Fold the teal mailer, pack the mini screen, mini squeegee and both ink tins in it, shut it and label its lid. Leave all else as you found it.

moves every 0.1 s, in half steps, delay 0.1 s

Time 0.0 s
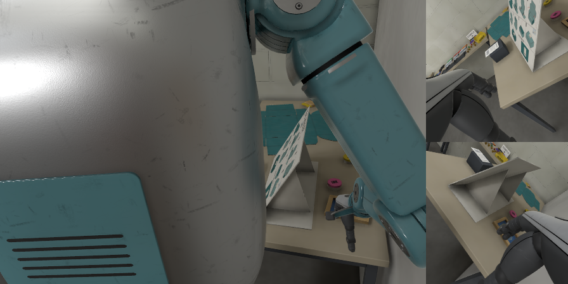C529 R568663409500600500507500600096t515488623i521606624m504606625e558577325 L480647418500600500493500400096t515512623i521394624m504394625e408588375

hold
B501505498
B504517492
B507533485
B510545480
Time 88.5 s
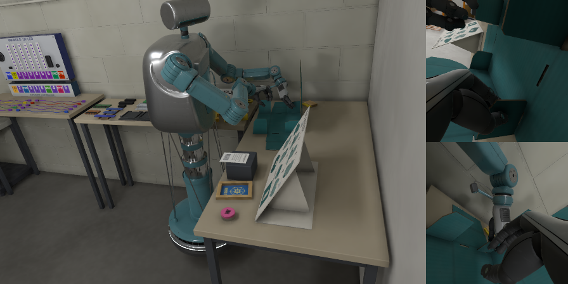C529 R552674669540591511569462561029t515525624i521569626m504570625e507644575 L591692686554582482524506597000t515459623i521448626m504447624e506649734

R455486425469496492500e505484453
R464496432471482497500e509474441
R473504441476474501500e508470435 Lt505469484i496532480
R480512450478470503500
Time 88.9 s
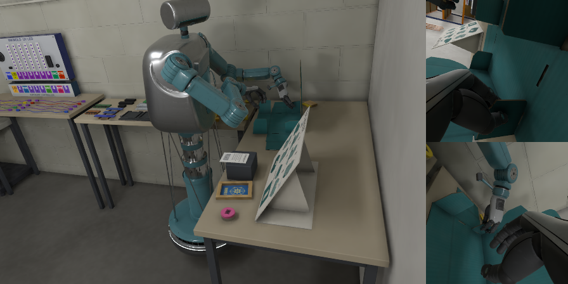C529 R542671653548588494565469569029t515525624i521569626m504570625e507642566 L591692686554582482524506597000t515459623i521448626m504447624e506649734

R487514457482468504500
R490516463485466506500
R492518467487466506500
R492518469489466505500
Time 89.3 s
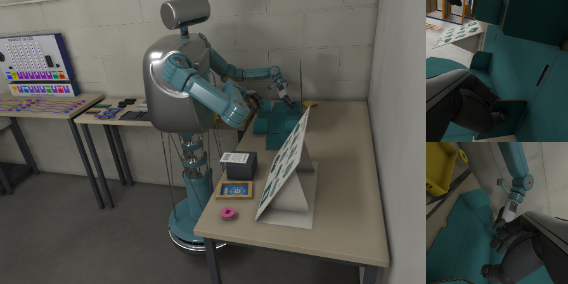C529 R539673643548588493547481586029t515525624i521569626m504570625e507634552 L591692686554582482524506597000t515459623i521448626m504447624e506650734

R494518468489466505500
R494518470490468503500
R498512482494480503500
hold
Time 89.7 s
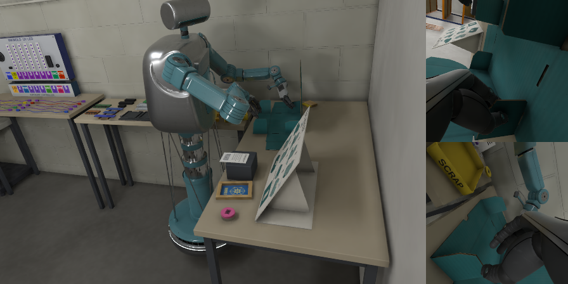C529 R537676637547588497527489596029t515525624i521569626m504570625e507626542 L591692686554582482524506597000t515459623i521448626m504447624e506650734

hold
hold
Re494508501
Re476536499
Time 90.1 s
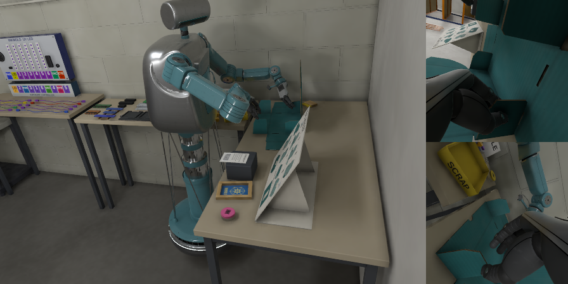C529 R536677636546589498522491597029t515525624i521569626m504570625e507625541 L591692686554582482524506597000t515459623i521448626m504447624e506650734

Re460560501
Re452568504
R502500500e449568510
Re446566517
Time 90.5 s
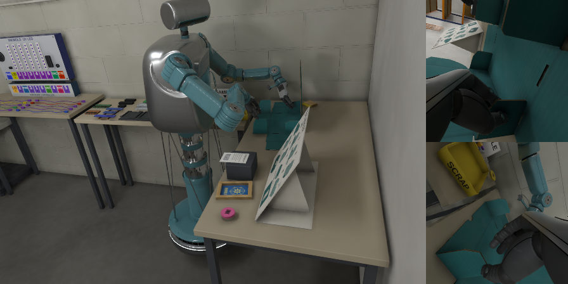C529 R536677636546589498522491597029t515525624i521569626m504570625e500635542 L591692686554582482524506597000t515459623i521448626m504447624e506650734

Re444564523
Re443562529 Lt506470484i496533479m501506497
Re442560537
Re441556543
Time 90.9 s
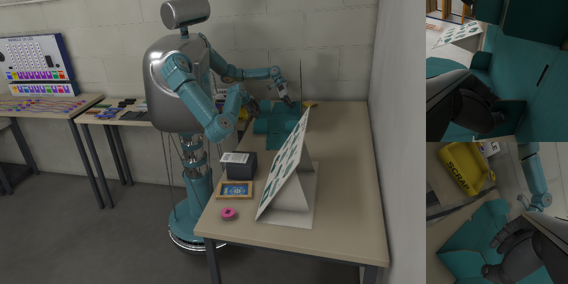C529 R537677636546589498522491597029t515525624i521569626m504570625e488649546 L591692686554582482524506597000t515459623i521448626m504447624e506649734

Re441554549
Re440550557
Re439544564
Re442536567
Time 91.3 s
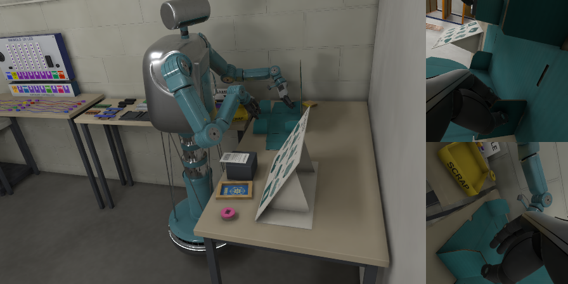C529 R537677636546589499522490597029t515525624i521569626m504570625e476660556 L591692686554582482524506597000t515459623i521448626m504447624e507650734

Re461522547
hold
hold
R500524500i500498500m500499500
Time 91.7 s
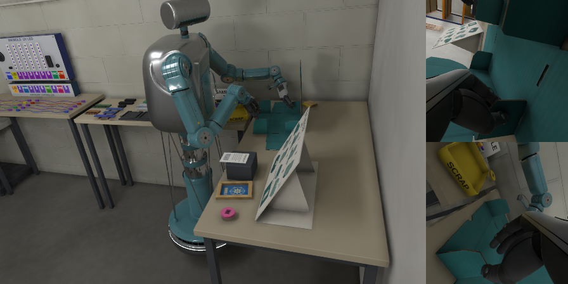C529 R537677636546589498522491597029t515525624i521569626m504570625e467665566 L591692686554582482524506597000t515459623i521448626m504447624e507649734

R500548498t501504500i500494500m500495500
R498558496
R500552498500500498500t500504500i500494500m500495500
R500534498t500503500i500494500m500495500
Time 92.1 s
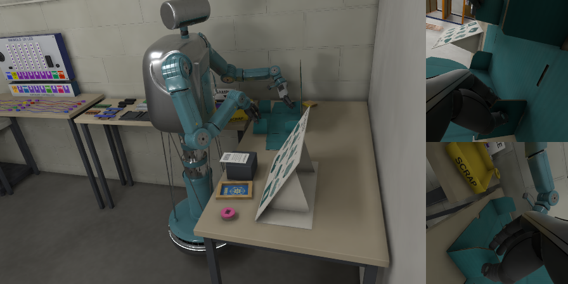C529 R536685635546589498522491597023t515527624i521564626m504566625e464666564 L591692686554582482524506597000t515459623i521448626m504447624e506649734

Rt500503500i500494500m500495500
Rt500503500i500494500m500495500
Rt500504500i500494499m500495500
Rt500504500i500493499m500495500
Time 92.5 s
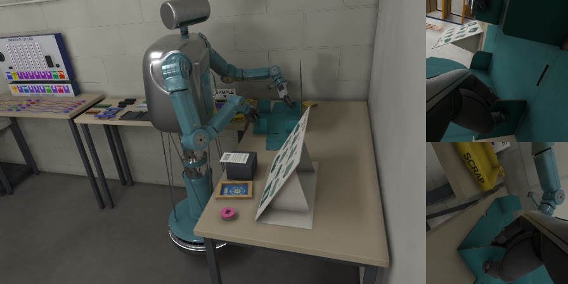C529 R536689635547588498522491597013t515531624i522557626m504560625e462666563 L591692686554582482524506597000t515459623i521448626m504447624e506649734

Rt500504500m500495500
Rt500504500m500495500
Rt500504500m500495500
Rt500504499i499498499m500499499 Lt506470485i496534478
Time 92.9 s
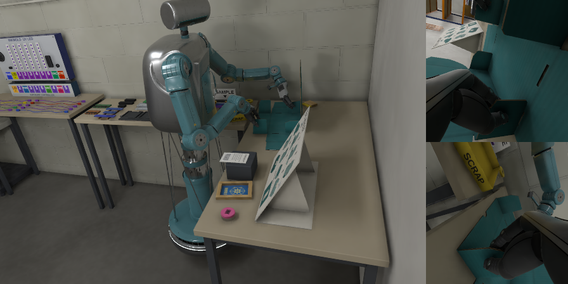C529 R536689635547588498522491597002t515535624i522551625m504554625e462666563 L591692686554582482524506597000t515459623i521448626m504447624e506649734

Rt501514495i499491496m500497497
Rt502523490i498485493m501493496
R504500502500500502500t503525488i498483491m501492495
R512494499504500514500t503525489i497482492m501491496
R519488494505500528500
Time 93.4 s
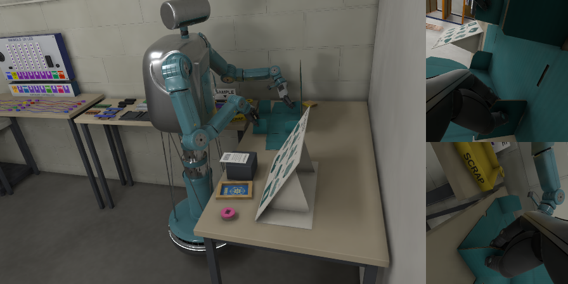C529 R536689635546589498522491597000t516538623i522550625m505552624e463666563 L591692686554582482524506597000t516460623i521449626m504448624e506649734

R525488491506500534500
R525488491508500533500i498483491e550490512
R525488493508500533500e550488512 Lm500505498
R526490495508500533500e559480501
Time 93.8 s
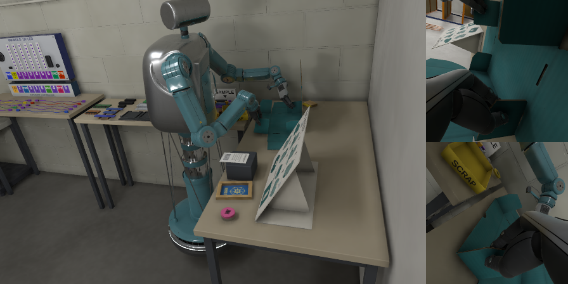C529 R539687634526597503524491597000t515538624i521549625m505551625e473664565 L591692685554582482524506597000t516460623i521449626m504448624e506649734

R530492496508500533500e563472490
R530496494508500535500e563468488
R530496494508502535500e559464491 L496520502
R530498494508502533500e556464493
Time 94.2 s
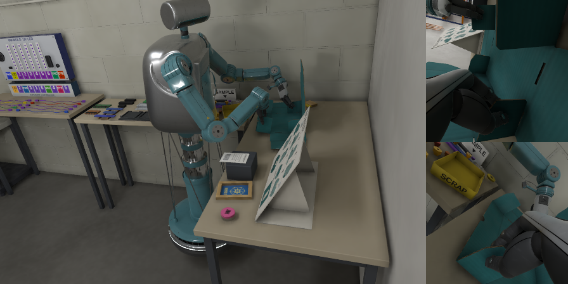C529 R544686633501600508526492596000t514538624i521549625m505552625e485658564 L591692686554582482524505597000t516460623i521449626m504448624e507650734

R532500494510500533500e554464498
R532502496510500533500e550468510 Lm500503499
R532502496508502533500
R530502496508502531500
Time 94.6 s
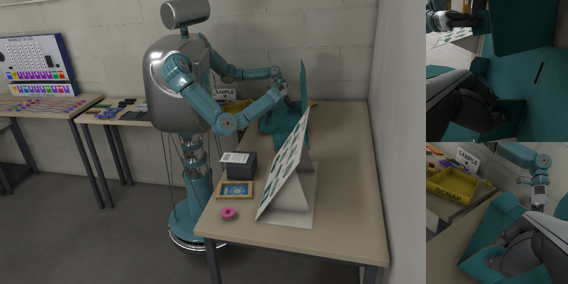C529 R548686631477596514528493596000t514538624i521549625m505552625e496651564 L592692686554582482524505597000t516460624i521449626m504449624e507649734

R520502500506502519500
R510502501503500508500t506526488
hold
hold
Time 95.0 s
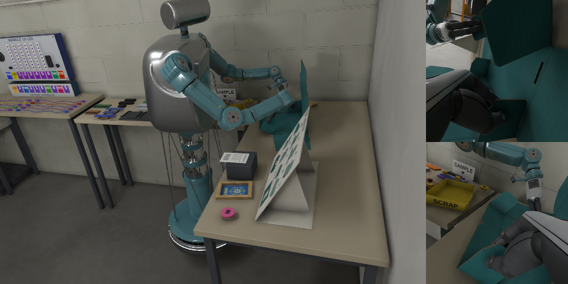C529 R551686631463591517529494596000t514538624i521549625m505552625e502647568 L592692686554582482524505597000t516460624i521449625m504449624e507649734

R504510498498496500500
R505516491496490498500
R511516491496492498500
R517510494
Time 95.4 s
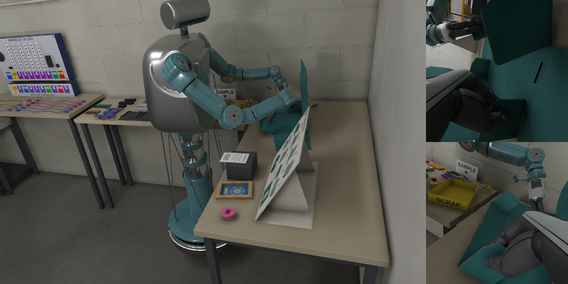C529 R551686630462591514525495597000t515538623i521550625m505552625e503646568 L592692686554582482524505597000t516460624i521449626m504449624e507649734

R522508495500500502500t505524489m499491495
R526508497
R528510497
R528510497
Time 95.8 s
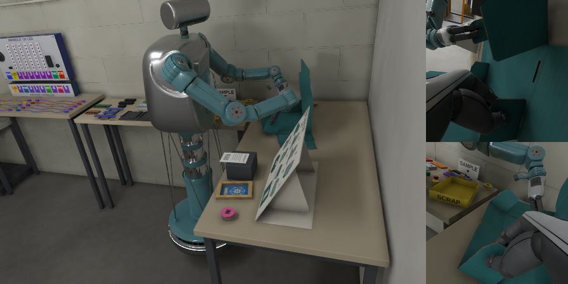C529 R555686629461591513523496597000t515538623i521549625m504552625e506643570 L592692686554582483524505597000t517461624i521449625m504450624e507649734

R528512499 Lt503468484m500501499
R528516499
R518516500
Rt501527488
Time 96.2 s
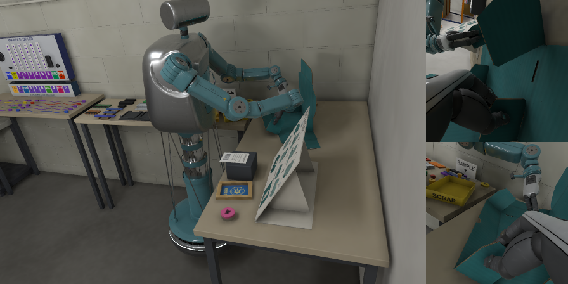C529 R559686628461591513522496597000t517537624i521549624m503552625e510639574 L592692686554582483523505597000t517461624i521449625m504450624e507649734

R506516499
hold
Rt502531485i498481490m501489494
R504524496494506497500t503535482i498478488m501488493
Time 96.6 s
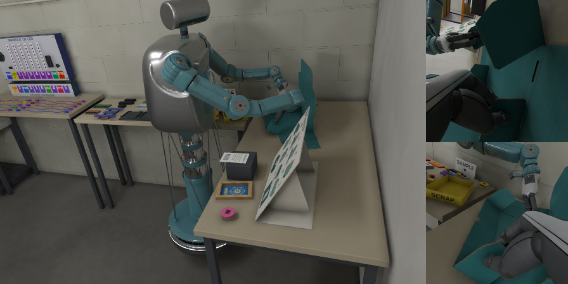C529 R560686628461591513522496597000t517537624i521549624m503553625e511639574 L592692686554582483523505597000t517461624i521449625m504450624e507649734

R503532492489508495500t503536481 Lm501500500
R505534491491506495500
R507524495i498478487
R513524494
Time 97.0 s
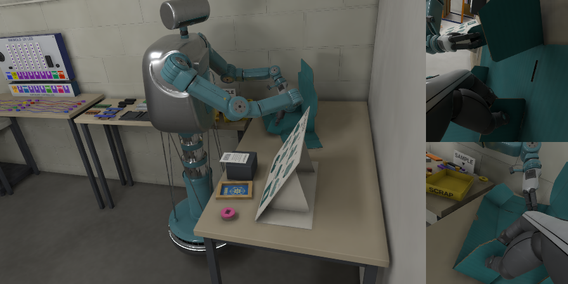C529 R560688627463592509524500597000t515537623i521548624m501553626e510640573 L592692686554582483523505597000t517461624i521449625m505449624e507649734

R520524496498504498500
R522524495500504496500
R522524495
R524524497500502496500
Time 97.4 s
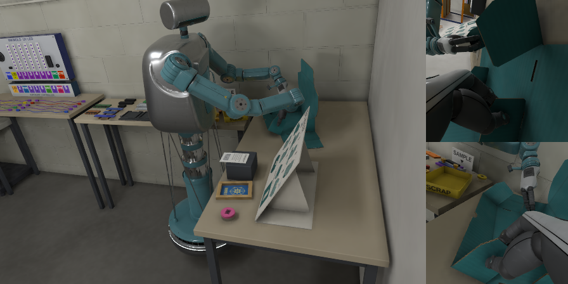C529 R563688627464593509525500597000t514537623i521548624m501553626e512638575 L592692686554582483523505597000t517461624i521449625m505449624e507649734

R524526497
hold
hold
R504518498
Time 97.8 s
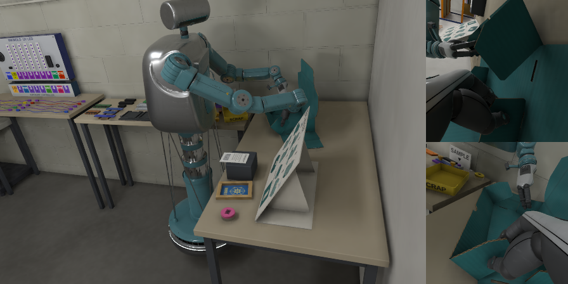C529 R566689627465593509525500597000t511538623i520547623m500554626e514634578 L592692686554582483523505597000t517461624i521449625m505449624e507649734

hold
R504518498500500496500
R509520493501492490500
R517522490502486486500
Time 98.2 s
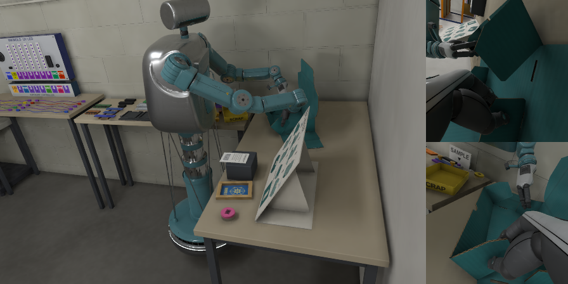C529 R566689627465593509525500597000t511538623i520547623m501554626e514635578 L592692686554582483523505597000t517461624i521449625m505449624e507649734

R519524492502490482500 Lt502468484i496533479
R518524496500496482500e496504486
R516524496500500482500
R516524496500500484500m504485491
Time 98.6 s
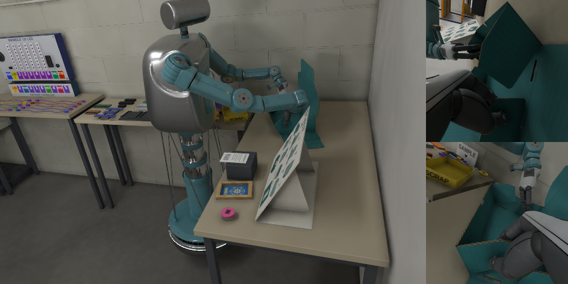C529 R570691626475597508517496598000t510539622i520547623m501555626e515633578 L592692686554582483523505597000t517461624i521449625m505449624e506649734

R514524498500500484500
R514524498500502482500
R512522499500502482500
R510522499500500484500
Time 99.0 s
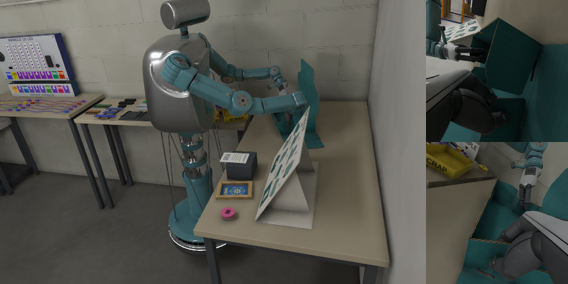C529 R573694626487599509516494598000t509539622i520546623m501555626e513636575 L592692686554582483523505597000t517461624i521449626m505449624e506649734

R506518499499500490500
hold
hold
Rt513534482i498482489 L492524501492492499500t500471486i497530482m499499501
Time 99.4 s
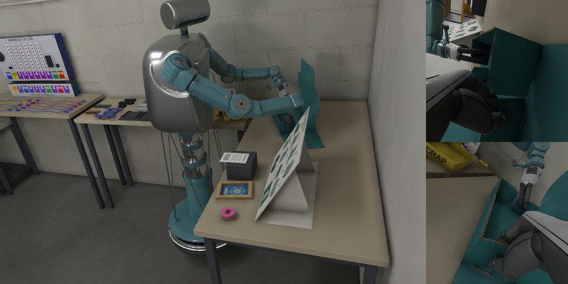C529 R574695626493599509516492598000t508539622i520545623m501555626e511638573 L592692686554582483523505597000t517461624i521449626m505449624e506649734

L491526505483480492500t499477490i497525486m499497502
L489532507482478488500t501479491i498516493m500503498
L491534507486480486500t503483493i499514494m500503497
L493536505494488485500t505487495i496513494
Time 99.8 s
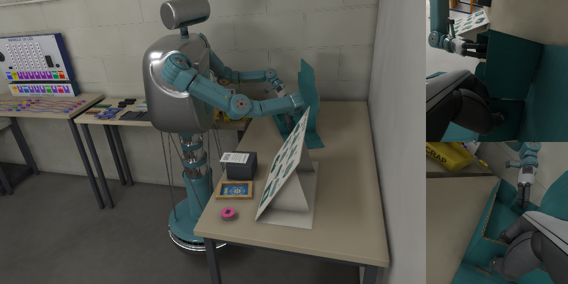C529 R574695626493599509516492598000t508539622i521545623m501555626e511638573 L591693687561577482512513598000t513460623i523448626m504447625e499653735

Rt514534482 L492536503500494484500t506489496i493512495m500503498
L496526502t506490497i497511495
L498520502502500496500t506491498i500510497m501503499
Lt505492498
